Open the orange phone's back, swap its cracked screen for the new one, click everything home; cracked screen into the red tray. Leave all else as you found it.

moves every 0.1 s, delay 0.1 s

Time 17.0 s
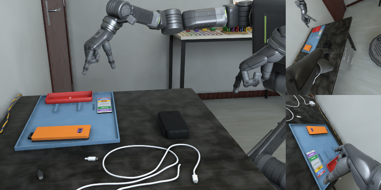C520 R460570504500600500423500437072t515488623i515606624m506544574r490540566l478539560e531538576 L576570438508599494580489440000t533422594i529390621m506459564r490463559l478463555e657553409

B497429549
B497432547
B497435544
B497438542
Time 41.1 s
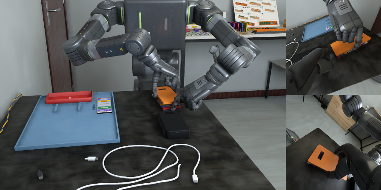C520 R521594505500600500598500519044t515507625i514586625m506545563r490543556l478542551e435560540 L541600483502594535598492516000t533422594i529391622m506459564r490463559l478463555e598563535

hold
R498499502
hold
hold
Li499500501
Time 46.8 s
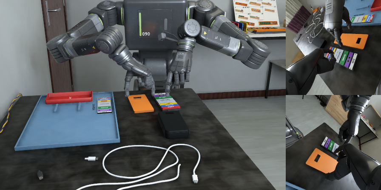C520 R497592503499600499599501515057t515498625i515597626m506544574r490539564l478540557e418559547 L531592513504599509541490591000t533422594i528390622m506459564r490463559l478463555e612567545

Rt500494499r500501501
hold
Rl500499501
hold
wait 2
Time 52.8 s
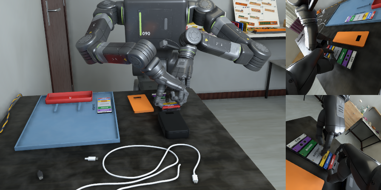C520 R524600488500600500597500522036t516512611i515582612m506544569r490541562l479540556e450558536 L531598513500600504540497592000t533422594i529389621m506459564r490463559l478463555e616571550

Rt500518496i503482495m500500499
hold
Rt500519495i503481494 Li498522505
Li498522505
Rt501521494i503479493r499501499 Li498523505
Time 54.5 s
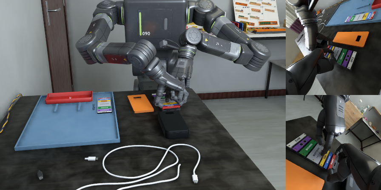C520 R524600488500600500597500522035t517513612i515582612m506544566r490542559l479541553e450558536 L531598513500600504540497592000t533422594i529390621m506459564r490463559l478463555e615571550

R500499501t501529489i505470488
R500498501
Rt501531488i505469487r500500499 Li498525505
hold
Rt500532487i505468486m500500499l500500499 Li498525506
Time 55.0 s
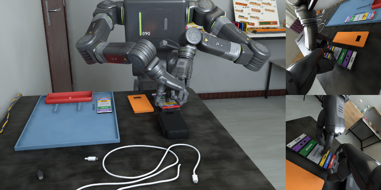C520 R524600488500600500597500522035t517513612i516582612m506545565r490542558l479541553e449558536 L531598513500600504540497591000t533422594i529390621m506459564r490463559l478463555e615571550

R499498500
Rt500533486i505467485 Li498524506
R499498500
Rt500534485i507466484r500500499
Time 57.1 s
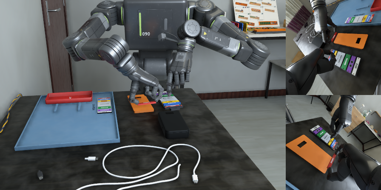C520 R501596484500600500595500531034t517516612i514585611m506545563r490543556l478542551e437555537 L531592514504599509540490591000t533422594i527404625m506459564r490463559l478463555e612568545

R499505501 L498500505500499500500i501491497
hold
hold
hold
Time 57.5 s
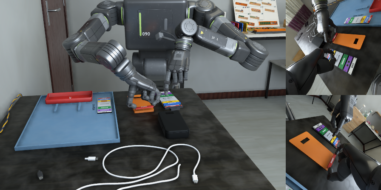C520 R500599484500600500595500531034t517516612i515585611m506545563r490543556l478542551e437556538 L529592517504599509538490592000t533422594i529391622m506459564r490463559l478463555e610569544

hold
Rt500534483
hold
hold
Rt500519494i504476494
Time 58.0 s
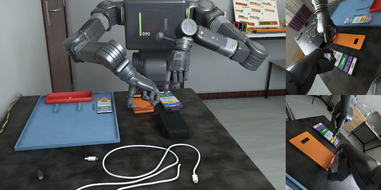C520 R500599484500600500595500531033t516517612i514585611m506545563r490543556l478542551e437556538 L529592517504599509538490592000t533422594i529390621m506459564r490463559l478463555e610569544

Rt501499500i500499500
Rt501499502i500501502
Rt500498503i499502503
Rt500499504i500504505m500500501r500500501
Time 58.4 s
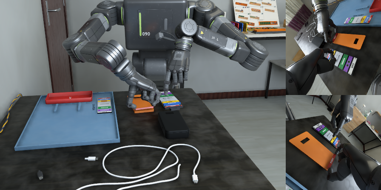C520 R500599484500600500595500531035t517515613i515586613m506545563r490543556l478542551e437556538 L529592517504599509538490592000t533422594i529390621m506459564r490463559l478463555e610569544

Rt499496502i500501504m500499505r500499502l500499501
Rt499496502i500499503m500499506r500498506l501498505
Rt499496501i500497501m500500506r500499504l500498504
Rt499497501m500500506r500497504l501499506
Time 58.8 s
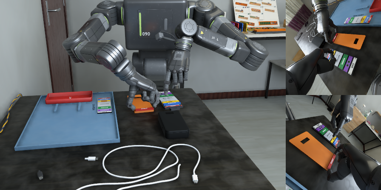C520 R500599484500600500595500531039t516511617i514587618m506544568r490541560l478540554e437556538 L529592517504599509538490592000t533422594i529390621m506459564r490463559l478463555e610569544

Rm500500505r500498504
Rl501499504
Rm500500502l500500502
Rr500501501l500500501
R501498502t500502496i500497497r500501502 L500500502
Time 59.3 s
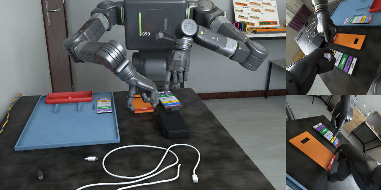C520 R500599484500600500595500531041t515509617i514586618m506544574r490539564l479539559e437556538 L529592517504599509538490592000t533422594i529390621m506459564r490463559l478463555e610569544

R508494505500501500500t500505500i501493500m500500499r500501501 L502501506e505498502
R517489509500502500500t500500498i500499498m499500500 L505502511
R531490515500503500500t500499498m500500501 L507501513500499500500
R541495520500504500500i500502498m500500501 L506502511
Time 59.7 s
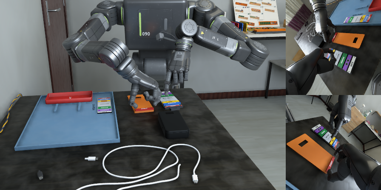C520 R503597486500600500595500530035t515512616i515581616m506544574r490540566l479539560e437556538 L530592518504600509538490592000t533422594i529390621m506459564r490463559l478463555e612568545

R546499523500504500500 L503504506
R543499522499504500500 L501507503
R534501517500503499500 L499508502
R523502512500502499500e508502499 L499509501
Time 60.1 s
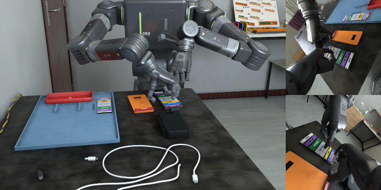C520 R520596494500600500597500525038t515510613i515583614m506544575r490540566l479539560e442559537 L532594521504599509537490592000t533422594i529390621m506459564r490463559l478463555e614569547

R511502506 L500508501
L500508502
L501509504
L501511504
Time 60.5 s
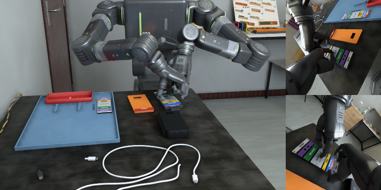C520 R526597497500600500597500523038t515510613i515583614m506544575r490540566l479539560e444559537 L532597521503600509537491592000t533422594i529390621m506459564r490463559l478463555e614571549

L501514504
L501515504
L501514504
L501513503i501505502
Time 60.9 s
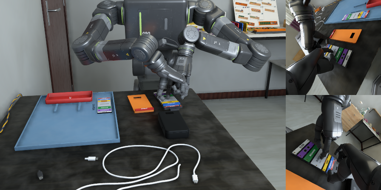C520 R526597498500600500597500523038t515510613i515583614m506544575r490540566l479539560e445559537 L532599522501600505537495593000t533422594i529384619m506459564r490463559l478463555e616572551

Li501506503
Li501508504
Li500509504
R499499500 Li499512505
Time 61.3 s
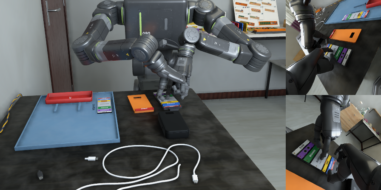C520 R526597498500600500597500523038t515510613i515583614m506544575r490540566l479539560e445559537 L532599522500600504537496593000t533422594i530381617m506459564r490463559l478463555e617572552

Li499513506
L501510502i499513506
Li499514506
R499499499 Li499518507
Li499519507
Li498520507
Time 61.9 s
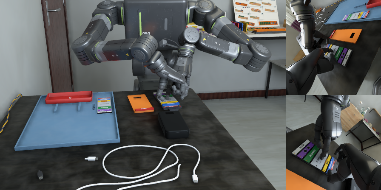C520 R526597497500600500597500523038t515510613i515583614m506544575r490540566l479539560e444559537 L532599522500600504537496593000t533422594i530383618m506459564r490463559l478463555e617572552

Li498521507
Li497522507
Li497522507
R498499500500501500500 Li497523507
R496498498500502501500 Li497524507
R495498497 Li497525507
R497499498500501500500
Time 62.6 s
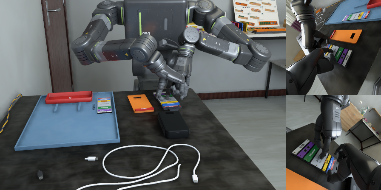C520 R525597497500600500598500522038t515510613i515583614m506544575r490540566l479539560e444559537 L532599522500600504537497593000t533422594i530384619m506459564r490463559l478463555e617572551

Li497525507
Li497526507
Li496527507
R500499500 Li496528507
Li496529507
Li496530507
Li496531507
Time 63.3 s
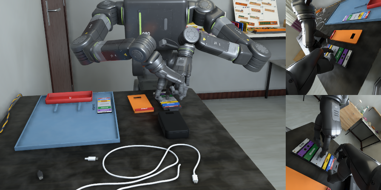C520 R524597496500600500598500521038t515510613i515583614m506544575r490540566l479539560e444559537 L532599521500600503537497593000t533422594i530386620m506459564r490463559l478463555e616572551

Li496531507
Li496532507
Li496533506
Li496533506
Li496532505
R500499501 Li496531505
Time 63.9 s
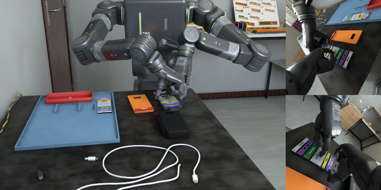C520 R524597496500600500598500521038t515510613i515583614m506544575r490540566l479539560e444559537 L532598521500600503537497593000t533422594i529390621m506459564r490463559l478463555e616572551

hold
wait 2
R501503502
R502506504
R502508504 Li496530505
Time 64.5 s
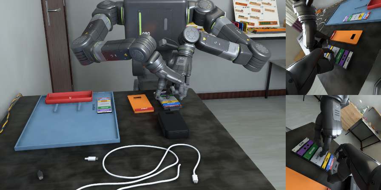C520 R525598497500600500598500521038t515510613i515583614m506544575r490540566l479539560e444559537 L531598521500600503537498593000t533422594i529391621m506459564r490463559l478463555e616572551

R501507502
R500506501 Li496529506
R500505500
R500503500
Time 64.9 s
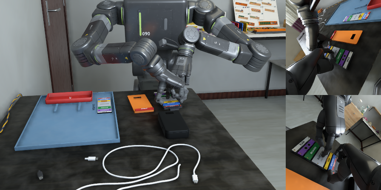C520 R525601497500600500598500521038t515510613i515583614m506544575r490540566l479539560e444561538 L531598521499600503537498593000t533422594i529391622m506459564r490463559l478463555e616572551

R500503501t500502498i500497496 Li496528505
R500504501t500501500i501495493
R500505501t500506500i500495500m500500499
R501505501t500506499i500495501m500500498r500500499l500500499
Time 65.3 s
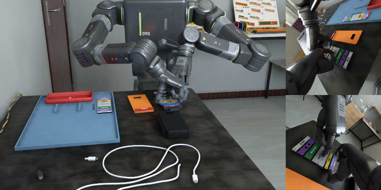C520 R525601497500600500598500521036t515511612i515581610m506544575r490540566l479539560e444561538 L531598521500600503537498593000t533422594i528391622m506459564r490463559l478463555e616572551

R500507501i500496502r500500498l500500498 Li496527505
R500508500m500500498
R500508500
R500507501
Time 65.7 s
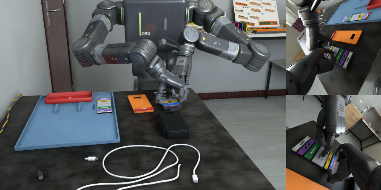C520 R525601497501600500598499521036t515511611i515580611m506544572r490540564l478539558e444562538 L531598522500600503537497593000t533422594i528390622m506459564r490463559l478463555e616572551

R500505501 Li497527504
R500503501
R500501500
R500500500 Li497527504
R500499501
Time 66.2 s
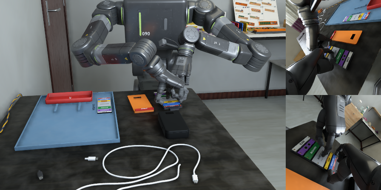C520 R525601497501600500598499521036t515511612i515580612m506544572r490540564l478539558e444562538 L531598521499600503537498593000t533422594i528391621m506459564r490463559l478463555e616572551

R500498501 Li497527505
Ri501496500
Rt500507499i501495499m500500499r500500499 Li497527505
Rt500508499i501494499l500500499
Rt500509499i501493499
Ri501492499m500500499
Rt501510498
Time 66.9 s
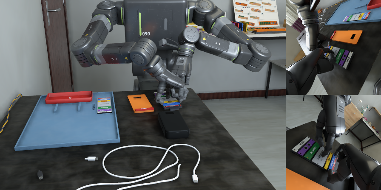C520 R525600497500600500598500521035t515511612i515580612m506544570r490540563l478539557e444561538 L532598521500600503537497593000t533422594i529391621m506459564r490463559l478463555e617572551

Rt501511498i501491498r500501499
Rt501512498m500500499l501500499
Rt501513498i502490498
Rt501512497i501493499 Li497526505
Rt501500495i500506497m500500505r500499503l500499502
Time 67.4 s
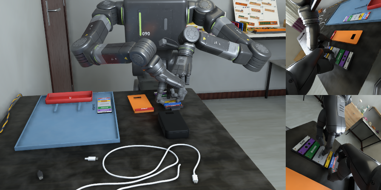C520 R525601497500600500598500521025t515517612i517571610m506544569r491541562l479539556e444561538 L532598521500600503537498593000t533422594i528393622m506459564r490463559l478463555e617572551

Rt501499494
Rt500499494l500500502 Li498523504
R500499500t500499499r499500502l500500501 Li498522504
Rl500500501 Li499522505
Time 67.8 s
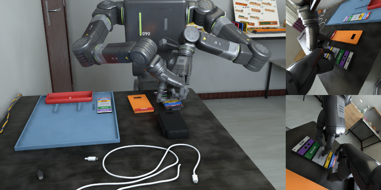C520 R525600497500600500598500521028t516518606i516577607m506544574r491540565l479539558e444561538 L532598521499600503537498593000t533422594i528393622m506459564r490463559l478463555e617572551

Rl500500501 L500499500500500500500i499521505
Li499520504
Li499513502
Li500503500
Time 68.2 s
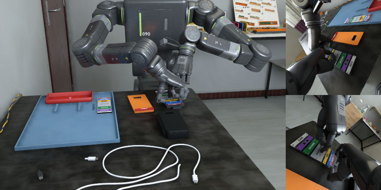C520 R525600497500600500598500521029t516517607i516578607m506544574r490540566l478539559e444561538 L532597521497600500537501593000t533422594i527408626m506459564r490463559l478463555e617572552

Li499500500
R499497501t499495505i499504505 L500501503
R499492501t499494506i499505507 L500496502i500497499
R498488501 L500490501i500497499
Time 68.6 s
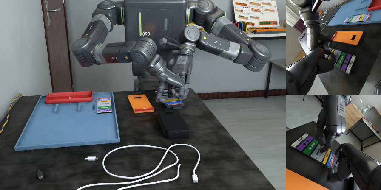C520 R525600497500600500598500521033t516514609i516580611m506544574r490540566l478539559e444561538 L532597521499600502537499593000t533422594i527406626m506459564r490463559l478463555e617572551

Rt500498503 L499484501i501491498
R499496501 L499485501502500499500i501487497
R499499502500499500500t500500501 L498493501504501497500i501489497
R500499501 L498501500506502495500i501493498
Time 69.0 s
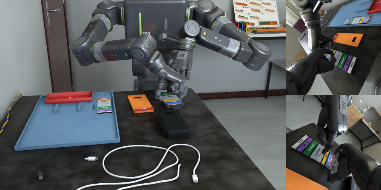C520 R525597497500600500598500521038t515511614i515583614m506544574r490540566l478539559e443560538 L532592521500600504537496593000t533422594i528395623m506459564r490463559l478463555e616570549

L499505501506502495500
L499505501505501496500
L499506502
L499507501
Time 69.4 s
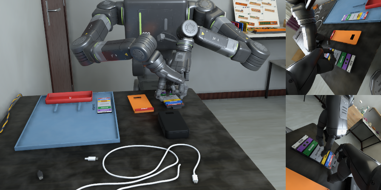C520 R525597497500600500598500522037t515511614i515583614m506544574r490540566l478539559e444560537 L532594522506599511538487592000t533422594i529390622m506459564r490463559l478463555e613569546

L500509501
L500509501
L500509502i500499499
R499500501 L501511503
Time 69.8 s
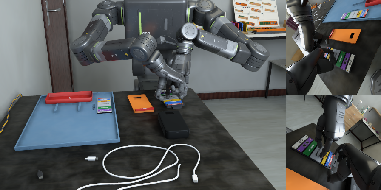C520 R525597497500600500598500522037t515511614i515583614m506544574r490540566l478539559e444560537 L532597522505599511538488592000t533422594i529390622m506459564r490463559l478463555e613570547

L501514504502500499500
L501516504i500501500
L501518504
L502518504i500506503
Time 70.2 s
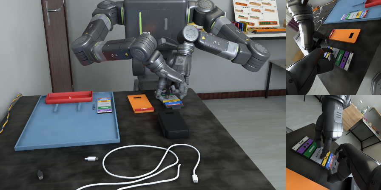C520 R525597498500600500598500522037t515511614i515583614m506544574r490540566l478539559e444560538 L532598522503600507539492592000t533422594i529384618m506459564r490463559l478463555e615572550

Li500508504
Li500510505
Li500512505
Li500513505
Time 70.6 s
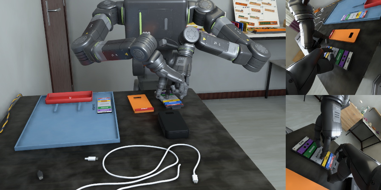C520 R525597498500600500598500522037t515511614i515583614m506544574r490540566l478539559e444560538 L532599523501600505539495592000t533422594i529382618m506459564r490463559l478463555e616572551

Li500513506
Li500515506
Li500515506
Li500513505
Li500515505
R498500498 Li499516506
hold
Li499517506
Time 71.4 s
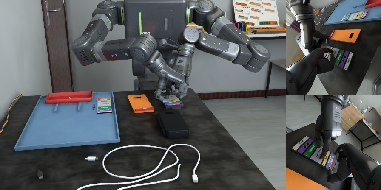C520 R525597497500600500598500522037t515511614i515583614m506544574r490540566l478539559e444560537 L532599522501600504538496592000t533422594i529384619m506459564r490463559l478463555e616572551

Li499518506
Li499520506
hold
R502494502 L501514503i499521506
R505488506500499499500 L501511503i498521506
R506493507500498499500 L501509503i498522506
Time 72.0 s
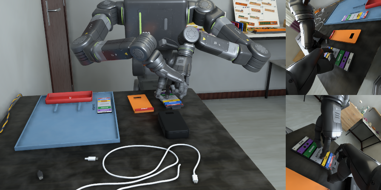C520 R525596498500600500598500522037t515511614i515583614m506544574r490540566l478539559e444560537 L532599522501600504538495592000t533422594i530386619m506459564r490463559l478463555e616572551

R504505505 L500507502
R502509503500499500500 L501506502i498522506
R500505502 L501505503i498522506
L501504503i497522506
